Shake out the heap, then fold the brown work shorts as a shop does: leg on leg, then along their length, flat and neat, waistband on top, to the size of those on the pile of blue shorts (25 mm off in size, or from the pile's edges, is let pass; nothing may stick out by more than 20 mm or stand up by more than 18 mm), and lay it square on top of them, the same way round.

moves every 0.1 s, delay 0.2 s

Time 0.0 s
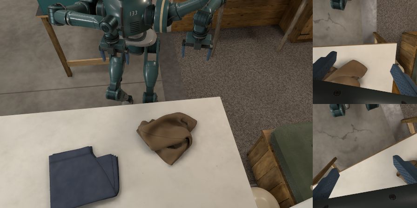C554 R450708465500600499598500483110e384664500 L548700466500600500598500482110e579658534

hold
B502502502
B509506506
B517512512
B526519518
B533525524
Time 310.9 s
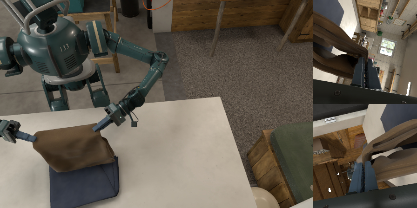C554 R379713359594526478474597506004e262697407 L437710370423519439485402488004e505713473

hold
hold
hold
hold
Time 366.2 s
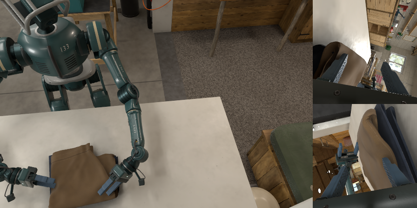C554 R392751328594533488468595504070e293723391 L447750317433532434477405478069e467722426

R502485492 L494488498
R504487486 L488489496
R507490478 L481492495
R508493474 L479494494
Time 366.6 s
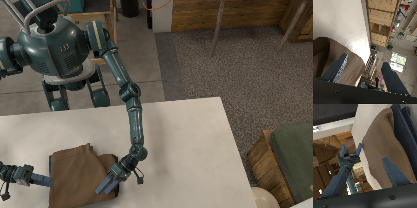C554 R392743326594533487468594505070e292718390 L445745317433534434476406476070e469720427

R505496483 L486497496
R501499495 L495499499
R500500499500500500500
hold
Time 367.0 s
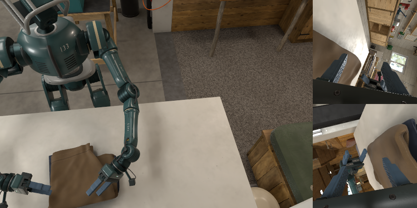C554 R395740317594533487468595505070e301716386 L437742315433534434476406476070e467720425

hold
R501516501500500500514 L500511499500500500514
R502530501 L500520498
R501528500 L500521498
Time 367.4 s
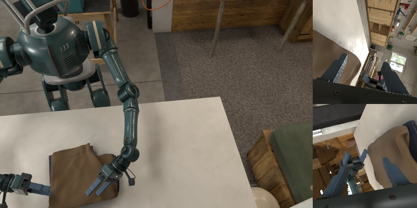C554 R395740317594533487468595505070e302717386 L437742315433533434476406477070e466720425

R500517499 L500515500499501500500
R500508500 L500508501
hold
L500506500
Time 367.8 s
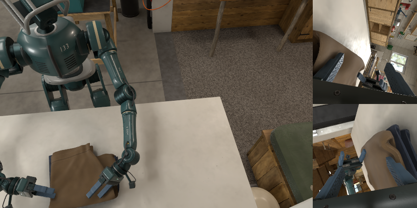C554 R395750317594532487468595505084e305721387 L437749314432532434476405478083e463720423

R500499499 L500503500
R500485497 L498490499
R501471494 L495477498
R503474488 L489477497
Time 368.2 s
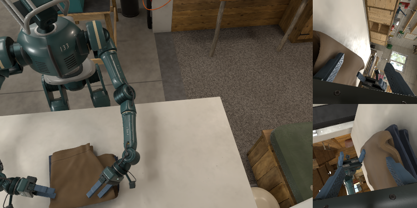C554 R395750317594532487468595505084e305721387 L437749314432532434476405478083e463720424

R505486483 L483486496
R506495481 L481495495
R505499483499500500500 L484500495
R503513490 L491512497
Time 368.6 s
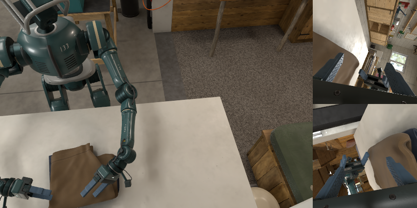C554 R396741312594533487468594505084e308716384 L433741313432533435476406478084e465719424

R501527497 L497524499
R500528499 L500524500
R500518500 L500516500
R500509500 L501508500
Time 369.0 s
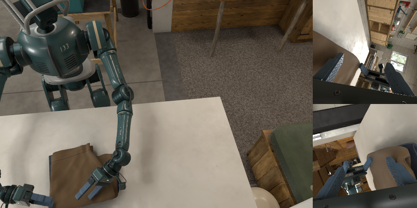C554 R398746307594533487467594504084e318716383 L428746312432533435476406477084e460720422

L501506500
hold
R500501500 L501503500
R502486500 L503490504
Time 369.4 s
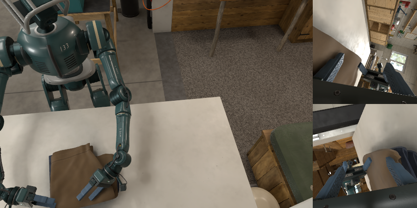C554 R398750308594532487468595504083e321717383 L428749312432532434476405478083e458720421

R505473500 L506477510
R513474500 L513477523500499500500
R519485500 L518487534
R521495500 L520496536
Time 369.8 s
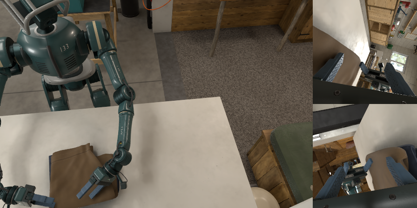C554 R399745307594533487467594504084e318715382 L429744314432533434476406477084e464721425

R517499499 L517500532
R509513499 L510511519
R503526499 L504522506
R500525499 L499522499
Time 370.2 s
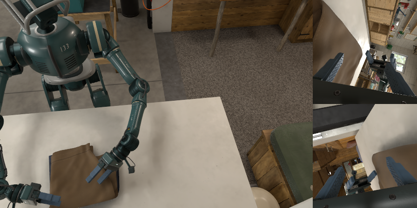C554 R407741307594533487467594504084e324713381 L437741328433533434476406477084e481726439

R500516499 L499516500
R500507500 L500507501
R501503500 L500506500
hold
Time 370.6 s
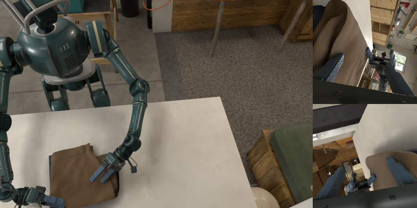C554 R408750307594533487468595504084e332715383 L438748330433532434476405478083e479730441

R500498499 L499503500
R502485500 L497491499
R505472502 L494479498
R511475504 L487478496
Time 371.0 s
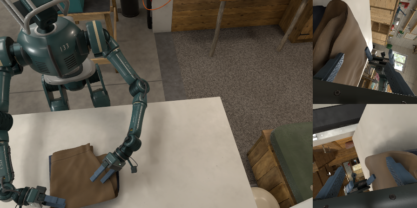C554 R408750307594533487467594504084e332715383 L438748330433532434476405478083e479729441

R517487506 L482488495
R519496506 L480495494
R516500504 L483499495
R510512502 L489510498
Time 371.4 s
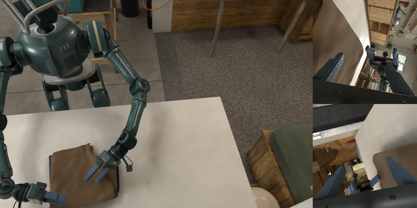C554 R414741309594533487467594504084e328713382 L432741328433533434476406477084e479726438

R503525500 L497522499
R500526499 L500523500
R500517500 L500516500
R500507500 L500508500
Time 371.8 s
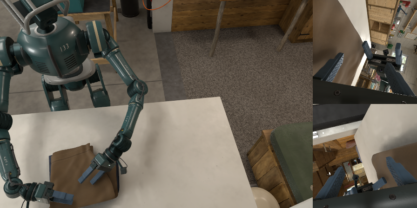C554 R417746310594533487467594504084e333714383 L428745327433533434476406477084e477728437

L500506501
hold
R500498499 L500503500
R500484500 L500490500
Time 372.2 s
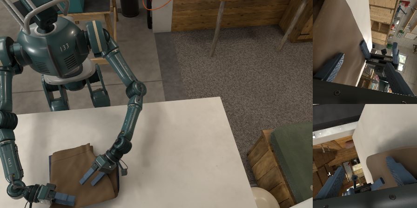C554 R417750310594533487468595504084e337715384 L428748327432532434476405478083e475730437

R501470501 L500477501
R504471502 L503474503
R510482503 L506481506
R518491505 L511489510
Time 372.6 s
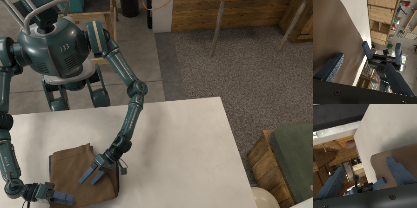C554 R417744310594533487467594504084e331714382 L428743327433533434476406477084e477727437

R522494507 L513493512
R515497505 L509496508
hold
L499500500
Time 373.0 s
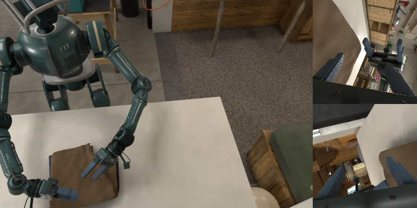C554 R424738312594533487468594504084e333711382 L432737331433533434476406477084e483725441

hold
L498501502501501500500
R500501500 L484502509501504501500
R500503500 L470503517500508501500
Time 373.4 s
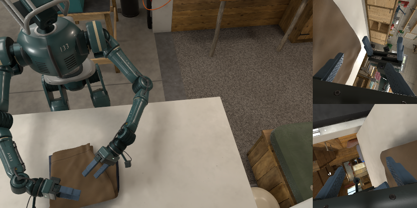C554 R425738312594533487468594504084e334711382 L433737332432533434476406478084e483725441

R500505500 L471507517500509500500
R500509500501500500500 L480510512500508500500
R500519499 L490517506500505501500
R500527499 L498524502
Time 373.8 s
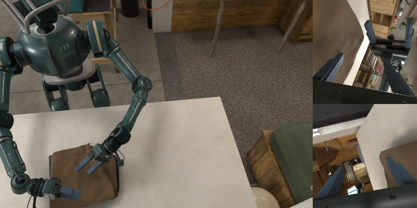C554 R425739312594533487468595504084e335712382 L422739338425533442474406479084e482727442

R501525499 L500523500
R500516500 L500515500
R500507500 L500508500
R500503500 L500505500
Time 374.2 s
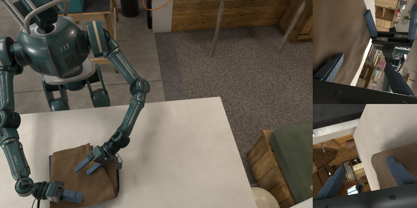C554 R425749312594533488468594505084e342713384 L421747339423532444474405480084e479731442

hold
R499500499 L500503500
R499489501 L502494500
R498477504 L504483500e505494499
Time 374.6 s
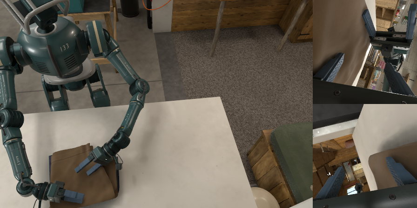C554 R425750312594533488468594505084e343714385 L421748339423532444475405481083e479732442

R495475511 L508479502e507493501
R492484521 L516485504
R490493527 L521492506
R490497527 L521496506
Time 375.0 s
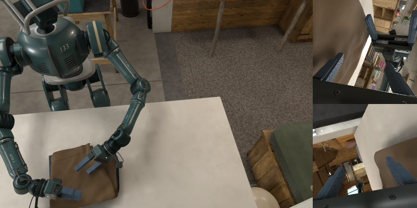C554 R424743314594533487467594505084e331715383 L423743339424533444474405480084e481730443

R493503521 L516503504
R497517510 L508516502
R500525503 L501523500
R501520500 L499520500
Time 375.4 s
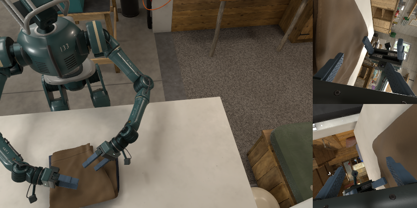C554 R420741324594533486468595505084e315717383 L431741341424532444474405480084e485728446

R501511500 L500512500
R500506500 L500506500
L500505500
hold
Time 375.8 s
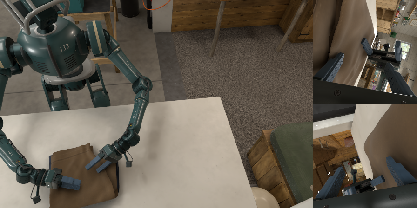C554 R420749325594533487468595505084e317722385 L432748342424532444474405481083e483732446

R499494500 L499498501
R496479500 L496485503
R488473500 L490478507
R478482500 L482482514
